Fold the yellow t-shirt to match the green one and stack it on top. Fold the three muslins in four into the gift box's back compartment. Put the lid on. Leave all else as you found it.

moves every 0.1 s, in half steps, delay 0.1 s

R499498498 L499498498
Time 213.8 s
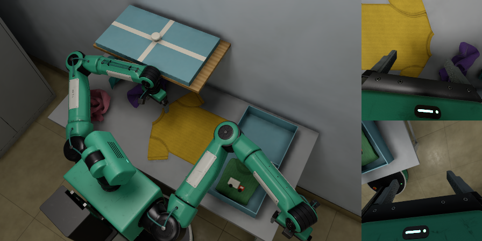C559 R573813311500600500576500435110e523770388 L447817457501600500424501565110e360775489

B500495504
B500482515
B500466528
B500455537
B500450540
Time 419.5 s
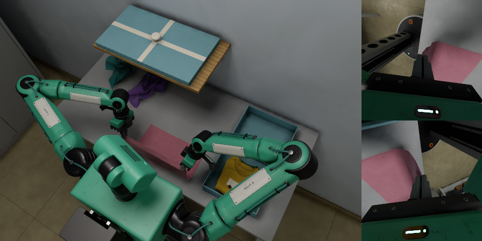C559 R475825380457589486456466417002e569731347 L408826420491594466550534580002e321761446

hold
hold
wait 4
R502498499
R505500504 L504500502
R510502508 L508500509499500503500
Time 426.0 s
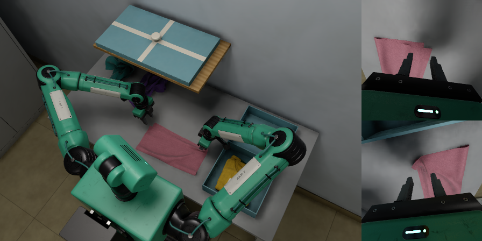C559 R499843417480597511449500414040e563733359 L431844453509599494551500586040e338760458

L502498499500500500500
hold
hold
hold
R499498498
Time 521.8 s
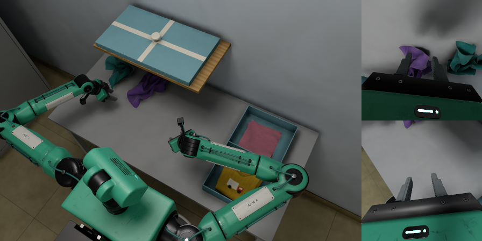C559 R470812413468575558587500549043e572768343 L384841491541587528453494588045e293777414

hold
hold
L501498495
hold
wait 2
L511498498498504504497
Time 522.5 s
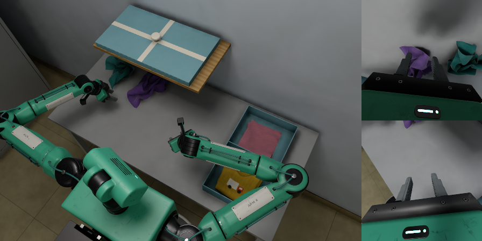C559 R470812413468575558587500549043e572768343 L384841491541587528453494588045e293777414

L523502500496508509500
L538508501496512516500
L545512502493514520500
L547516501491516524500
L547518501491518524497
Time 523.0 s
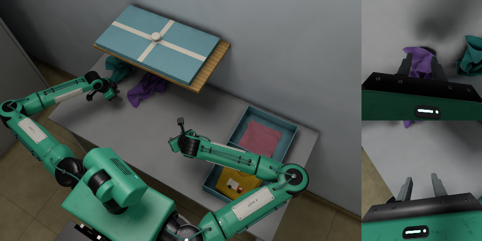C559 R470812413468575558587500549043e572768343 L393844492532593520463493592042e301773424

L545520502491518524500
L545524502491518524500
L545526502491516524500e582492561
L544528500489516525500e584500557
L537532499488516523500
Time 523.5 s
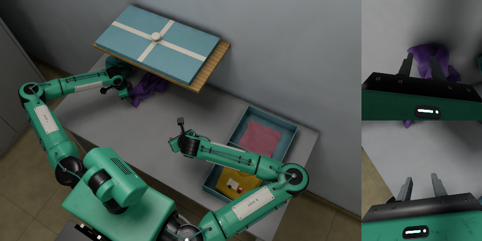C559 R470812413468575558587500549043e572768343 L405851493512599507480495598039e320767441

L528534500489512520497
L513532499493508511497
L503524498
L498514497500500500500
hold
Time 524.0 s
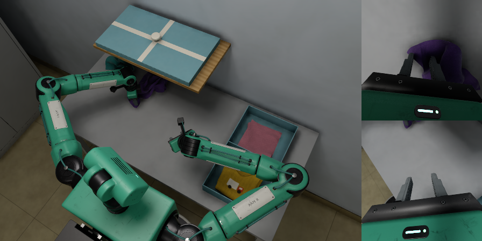C559 R470812413468575558587500549043e572768343 L410860493501600499488501599036e335768449

hold
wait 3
L501498497
L501502497
L501504497
L501504497
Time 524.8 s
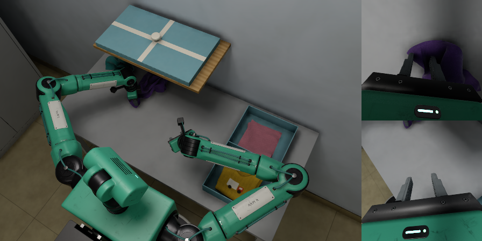C559 R470812413468575558587500549043e572768343 L410861493500600499488501599036e335769449

L501504497
L501504497
L499502498
L500502500
L501504497
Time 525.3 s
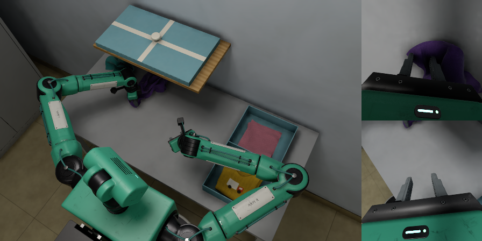C559 R470812413468575558587500549043e572768343 L410862493500600500488501599036e335770450

L501504497
L501504497500500500490
L501504497500500500490
hold
L498504497498500501503
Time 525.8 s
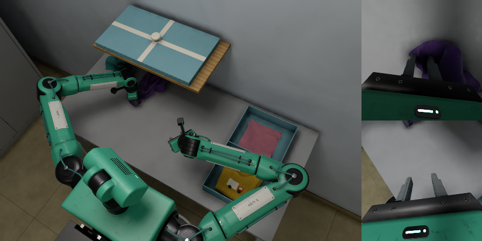C559 R470812413468575558587500549043e572768343 L410862493501600500488500599026e335770450

L498504497498500501494
hold
hold
L500502496
L500502496500500500490
L500504496500500500490
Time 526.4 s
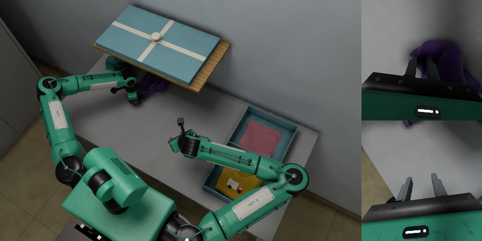C559 R470812413468575558587500549043e572768343 L410862493501600500488500599021e335770450

L498504497498500501503
hold
L499502498500500500493
L499504498500500500493
hold
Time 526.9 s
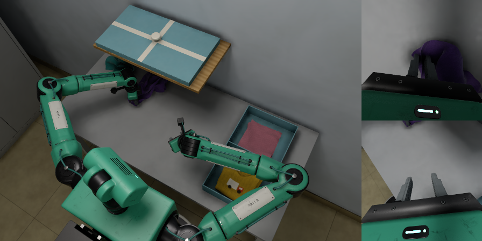C559 R470812413468575558587500549043e572768343 L410862493501600500488500599008e335770450

L500504496500500500495
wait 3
L499502498
hold
L498504497
hold
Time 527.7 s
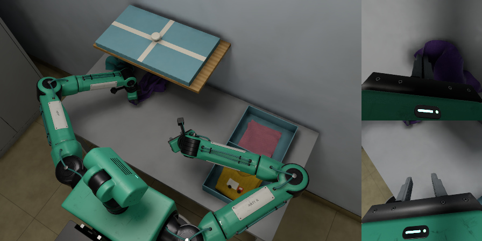C559 R470812413468575558587500549043e572768343 L410862493501600500488500599002e335770450

hold
L498490492
L496476489
L492460482503504501500
R500496496503498501500 L490450471504506500500
R502494496504498502500 L491448457505508497500
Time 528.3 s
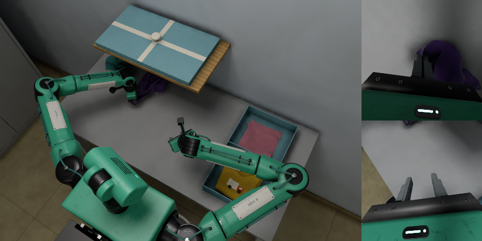C559 R470812413468575558587500549043e572768343 L409858491501600501489499599002e332769448

R506492494504498502500 L494450446505510497500
R508492493504498502500 L500454440506510499500
R509490495505498504500 L503454438508512498500
R511490496505496504500 L505454441508512498500e476488482
R510488494506496503500 L509450448505512497500e482482485
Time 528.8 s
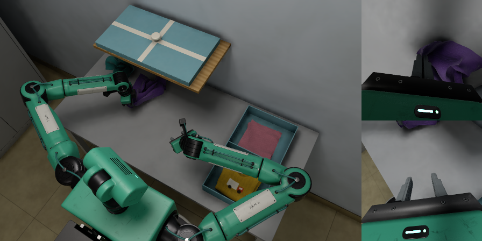C559 R471811412465572560586500551043e574769339 L408845477503600507498493600002e321766442

R514486492506496503500 L512446453502514499500
R516484491507494505497 L514444457501516497500
R519482489507492505500 L515442459501516497500
R521480488507492505500 L518440459501516497500
R523478489508492507500 L521438460501518497500
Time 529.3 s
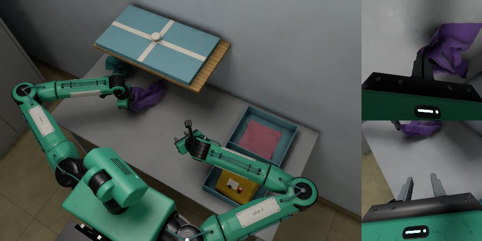C559 R475807411459567562583500555040e578770330 L411831465507599509511490599002e317762438

R525480488508492507500 L522438462501518497500
R527478487507494505500 L523436464501516497500
R525478488507494505500 L524436465501516497500e514472504
R523478489507492505500 L525438467501516497500e516468504
R522480490507492505500 L527438470501516497500
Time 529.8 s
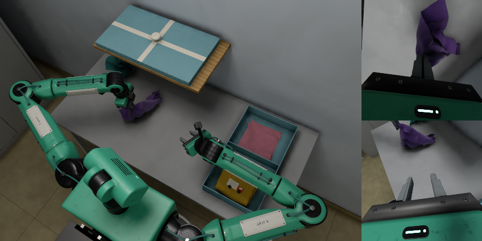C559 R481802408451560563579500561040e582770317 L417814456511599509526488596002e318757438

R519482489507494505500 L528440472501514497500
R517484490506494506500 L529440474501512497500
R517484490505494504500 L529440474499512498500
R517482490505494504500e504496467 L531440473499512498500
R517482490506494506500 L532438472501512497500
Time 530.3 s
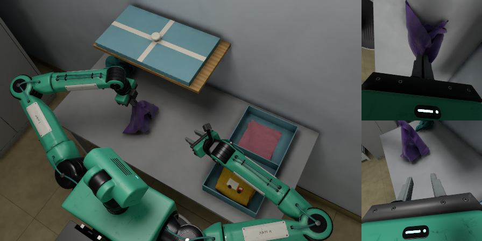C559 R487797406445554563575500566040e584771306 L424798448514599508538488592002e323750439

R517482490506494506500 L531438473501510497500e530460503
R515484489505492504500 L532440475501510497500
R516482491505494504497 L533438474501512497500
R514482492506494506500 L532440475499512498500
R514484492506494506497 L532440475499512498500
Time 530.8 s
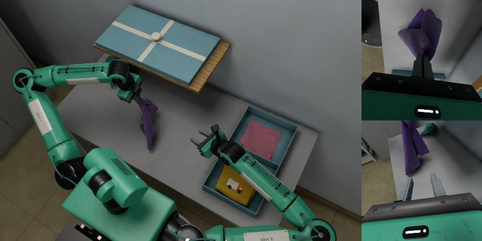C559 R492793403438548562571500570040e584772298 L433782442517598507547486587002e331740440

R512484493506494506500 L533438476501510497500
R510484494506494506500 L533438476501510497500e536462498
R508486493505494504500 L532438475501510497500e535464496
R508486493505496504500 L532438475500510496500e533468497
R509486495506496506500 L531440477500510496500e533470497
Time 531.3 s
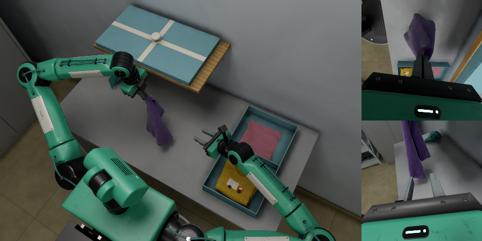C559 R495789402432542561567500574037e584776293 L442765435519598505555485582002e340731440

R507486496506494506500 L531440477500510496500e533472497
R506488494505494504500 L529440478500510496500e535474496
R504488495505496504500 L527444479500508496500e532474495
R502490496503498505500 L520456483500506496500
R501492497502498503500 L514468487499506498500
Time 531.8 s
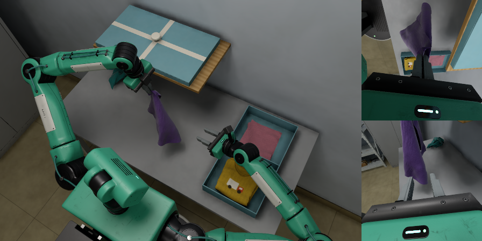C559 R497786401428536559564500577037e584779289 L451750430523597502561483577002e349723439

L506484494
hold
hold
hold
L496498498502500499500
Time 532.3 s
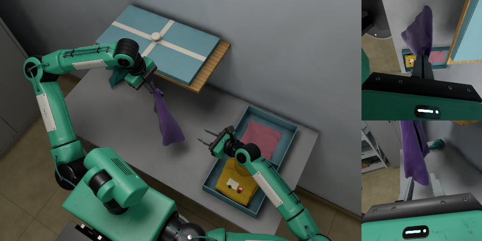C559 R498785401427534559563500578037e584779289 L453746428524597501563483576002e352721439

hold
R497498499 L499498498
R496498500
hold
hold
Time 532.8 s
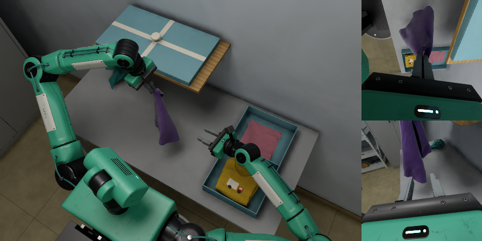C559 R498785401427534559563500578037e584779289 L453745428524597502563483576002e352721438

hold
hold
hold
hold
hold
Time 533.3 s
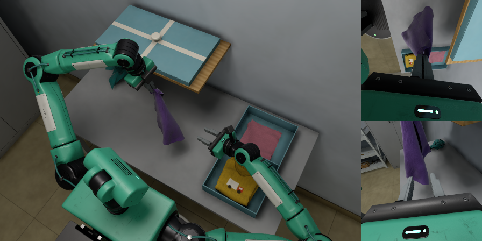C559 R497785401427534559563500578037e584779289 L453745428524597502563483576002e352721438

hold
hold
hold
hold
hold
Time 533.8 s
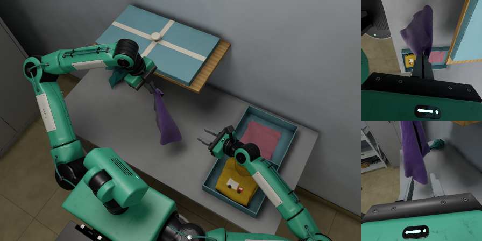C559 R497785401427534559563500578037e584779289 L453745428524597502563483576002e352721438

hold
hold
hold
hold
hold
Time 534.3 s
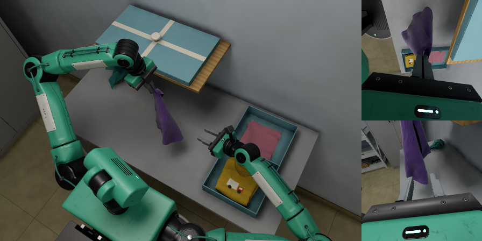C559 R497785401427534559563500578037e584779289 L453745428524597502563483576002e352721438

hold
hold
hold
hold
hold
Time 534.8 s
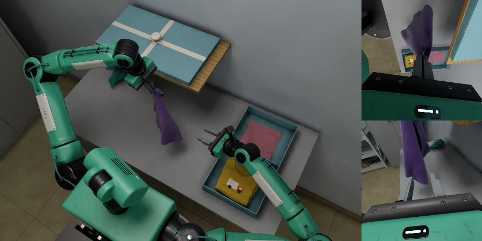C559 R497785401427534559563500578037e584779289 L453745428524597502563483576002e352721438

R499502498 L496498498500506500500
R499506498501500502500 L496496498502514499500
R498508501501498502500 L499496498504520500500
R498510501501498502500 L499496498504526500500
R499512503503498501500 L498496497504530500500e506506506
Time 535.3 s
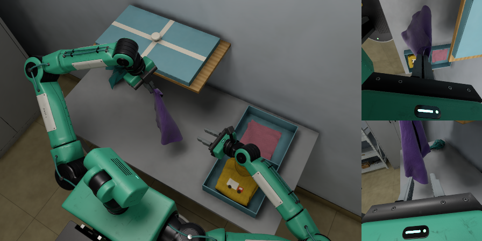C559 R497786401426533559562500578037e584781289 L453745428524597501571481568002e352722439

R499512503504500502500 L498494497504532500500
R498512501502500503500 L498492497506532499500
R498512501501498502500 L498494497506530499500
R499512503501498502500 L498496497504530500500
R499514503501498502500 L499494498504532500500e507506505
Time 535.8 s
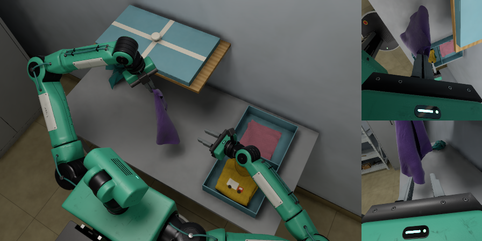C559 R498790402425531558561500579037e584784289 L453744428525597499587478543002e353724441

R498514501502498503500e499508503 L499494498504532500500
R498512501504498502497e499508503 L498494497507530500500
R498512501 L497494495507530500500
R498514501501500502500 L498494497504532500500
R499512503501498502500 L499496498504532500500
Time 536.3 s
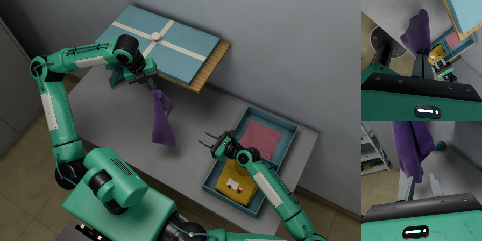C559 R498794403423528558560500580034e584786290 L453743427524597497596477515002e355725442

R499512503501498502500 L497496499504532500500
R498512501502498503500 L496494498506532499500
R500514500 L497494495506530499500e506504503
R500514500503500501500 L498494497504530500500
R498512501503498501500 L498494497504532500500
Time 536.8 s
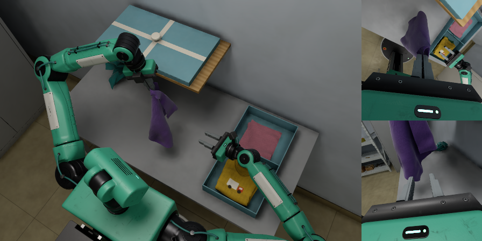C559 R498798404422525557559500581034e583790290 L453742427523597494596477485002e357728444

R499512503502498503500 L498496497504532500500
R499512503 L499496498507530500500
R498514501501500502500 L496494498507530500500e509502504
R498512501501498502500 L498494497504532500500
R499512503504498502500 L496494498504530500500
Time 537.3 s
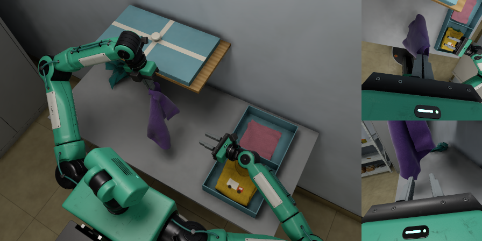C559 R498802404421523556558500581034e583794290 L453741427521598493587478456002e360729445

R499512503 L497496499504528500500
R498508501501500502500 L499496498504522500500
R499504498 L498496497503516501500
R499502498 L498498497502508499500
L496498498e497498499
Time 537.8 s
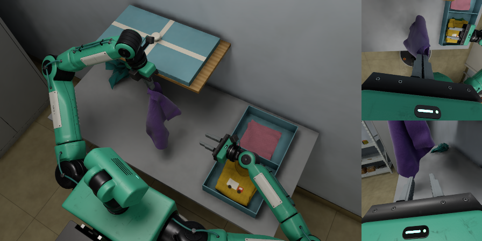C559 R499805405420521556557500582034e582797290 L453740427519598492576480438002e362730447

R497500499500498500500 Le498496497
hold
hold
L499498498
hold
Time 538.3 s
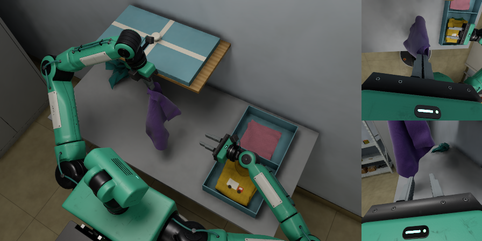C559 R499805405419521555557500582034e582798290 L453740427519598492576480438002e362730446

L496500498
L495500499
hold
hold
hold
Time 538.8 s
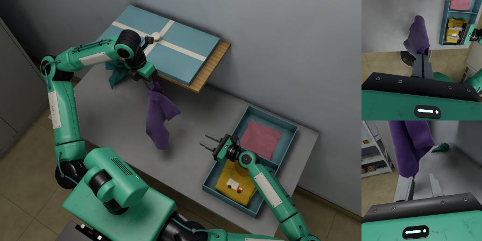C559 R499805405419521555557500582034e582798290 L453740427520598492576480438002e361730446

hold
hold
hold
hold
hold
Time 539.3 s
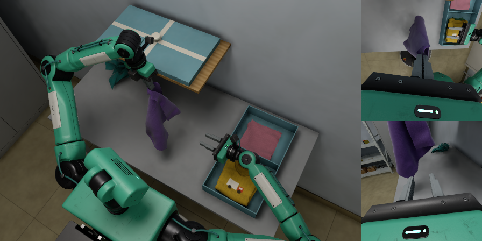C559 R499805405419521555557500582034e582798290 L453740427520598492576480438002e361730446

hold
hold
hold
hold
hold
hold
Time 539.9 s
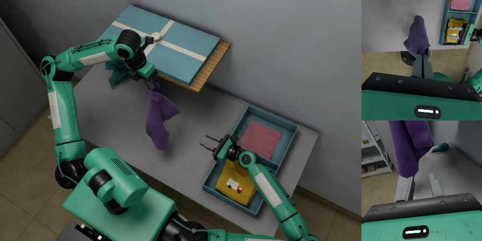C559 R499805405419521555557500582034e582798290 L453740427520598492576480438002e361730446

hold
R499498498 L490498503498496501500
R501498497499502498500 L482498508498490501500
R500498496498502497500 L473500513497482499500
R500498496497502495500 L465500516496476500500
R501498495497500495500 L460500519496472500500
R503498494497500495500 L459502521497472502500e461506493
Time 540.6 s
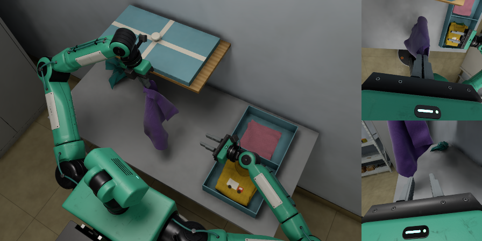C559 R499805405421523556558500582034e582796290 L448740430520598492583479449002e356732446

R503500494497502495500 L459502521497472502500e461506493
R503498494497502495500 L461504520494472501500e464510493
R503500494497502495500 L459504521494470501500
R503500494496502498500 L458504522497470502500
R504498495498502497500 L459504521497470502500
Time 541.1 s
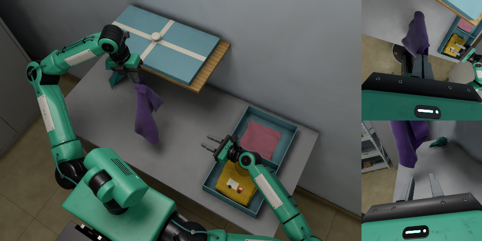C559 R501805403422528556559500581034e583793288 L437741436521598493594478474002e345734444

R503498494497502495500 L459506521496472500500
R503498494497500495500 L459506521496472500500
R505500493497500495503 L458506522495470503500e465508488
R505500493495502496500 L458506522495472503500
R505498493494504494500 L458504522496472500500
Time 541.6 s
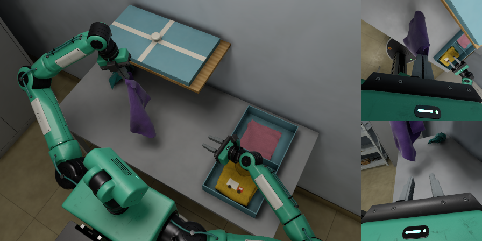C559 R502805402424533556560500580037e583790287 L426743443521598495598479502002e335738441

R505498493496502493500 L456506523496470500500
R505500493496502493500 L452506526497472502500
R506500494494504494500 L451508527497472502500
R508498493493504492500e501480502 L449508528497470502500
R507500492495502491500e502480499 L448510526497470502500
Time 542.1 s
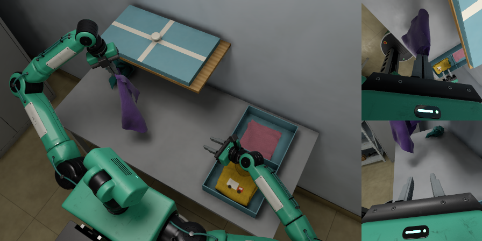C559 R504805401428540557562500578037e583787285 L414745450521598496594480529002e326743438

R507500492496502493500 L450510525497472502500
R507500492494502494500 L454512525497472502500
R507498492494502494500 L458514522497472502500
R507498492496502493500 L461516520497470502500e475514485
R507500492495504491500 L464520518496470500500
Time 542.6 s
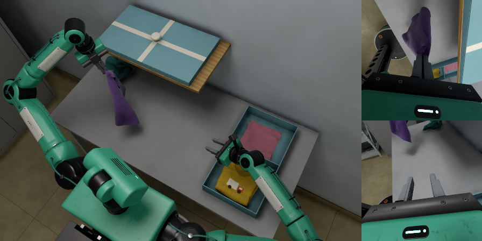C559 R506806399432547556564500577037e584783284 L402749457521598498583483554002e317748434

R507500492493504492500 L471522514497472502500
R508500490494504494503 L478530510498476504500
R510498489493504492500 L483550507499482503500
R508500490493504492500 L487570505500486504500
R506500494494504494500 L494576501500490504500
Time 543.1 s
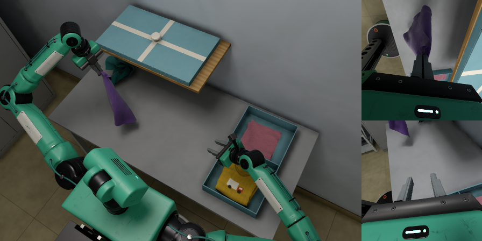C559 R508806397438555556567500575040e584780283 L394758462519598500568487572002e311754431

R502500496497502495500 L501568497501496506500
L501540495502498503500
hold
L501498497
hold
